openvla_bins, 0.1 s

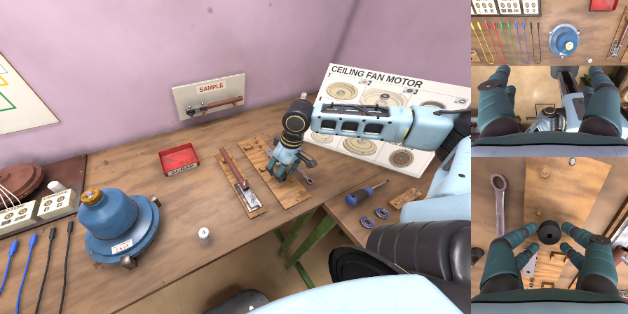R 155 51 605, 0 69 73, -78 45 -43, 34, tips 19 -26 131, 19 25 131, -19 25 131, -19 -25 131. L -370 -68 139, 0 68 73, 91 -31 29, 112, tips 19 66 131, 19 -66 131, -19 -66 131, -19 66 131. Base. Head -25 47. Camera 516, 0 -68 -73

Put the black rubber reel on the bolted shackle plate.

128 129 129 128 128 128 79 128 128 128 128 128 128 128 128 128 128 128 128 128 128 128 128 128 128 255 128 128 128 128 128 128 128 128 128 128 128 128 128 128 128 128 128
